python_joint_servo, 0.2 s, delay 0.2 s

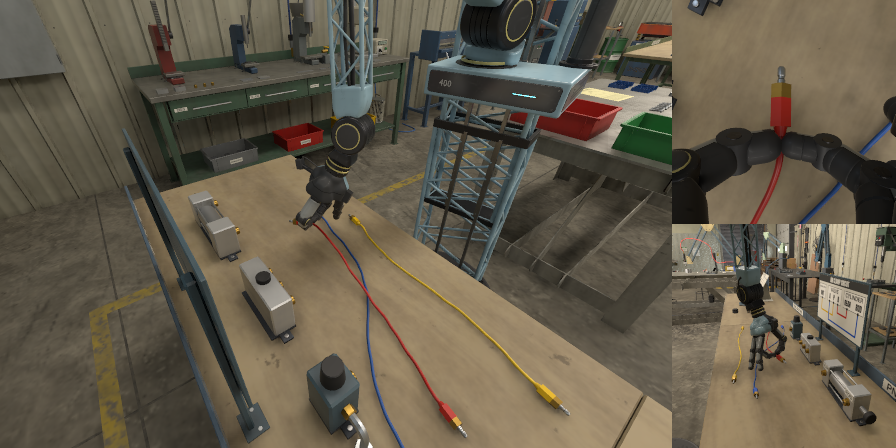R joints 20 53 11 124 56 -28 97, 612 -175 936, 24 -32 -91, -96 -22 -18, 0, tips 0 -14 159, 30 93 177, 0 7 162, -30 107 171. Torso joints 738. Base. Camera 1070 328 1439, -60 -53 -60, -66 75 -1
arm.servo_j([0.349, 0.932, 0.191, 2.167, 0.975, -0.497, 1.701])
arm.gripper.move(0.000)
arm.move_thumb(0.000, -0.014, 0.159)
arm.move_index(0.030, 0.093, 0.177)
arm.move_middle(0.000, 0.007, 0.162)
arm.move_ring(-0.030, 0.107, 0.171)
torso.move(0.738)
base.move(0.000, 0.000, 0.000)

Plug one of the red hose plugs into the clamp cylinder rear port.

arm.servo_j([0.556, 0.951, 0.267, 2.231, 0.494, -0.594, 1.738])
arm.move_thumb(0.000, 0.012, 0.138)
arm.move_index(0.030, 0.094, 0.176)
arm.move_middle(0.000, -0.031, 0.125)
arm.move_ring(-0.030, 0.108, 0.170)
